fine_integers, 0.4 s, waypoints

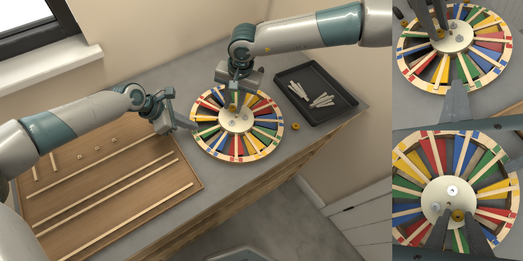R 662 -105 923, 0 0 -100, 68 73 0, 32. L 639 43 904, -3 -62 -79, -100 5 0, 0. Base. Camera 248 128 1549, 50 -12 -86, -28 -96 -3
66153,-10474,92265,11519,29205,-34,3162,63931,4275,90382,17860,-18767,6231,0,0,0,0

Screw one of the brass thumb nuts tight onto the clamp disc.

66132,-10473,92777,879,31386,-28,3163,63884,4333,90025,17898,-18797,6146,0,2,-3,-3
